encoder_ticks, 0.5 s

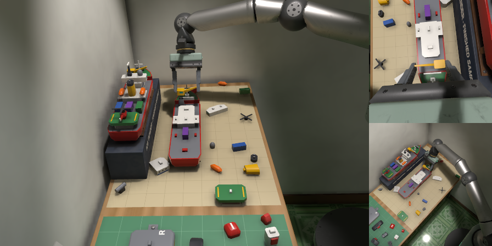R joints 31 74 33 33 -3 86 -108, 715 -170 116, 0 50 -86, 100 0 0, 69. Torso joints 514. Camera 660 850 649, 6 -83 -55, -100 -3 -6
2406,2895,2426,2424,2010,3024,820,69,514

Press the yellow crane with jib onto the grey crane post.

2404,2901,2424,2420,2008,3021,818,65,514
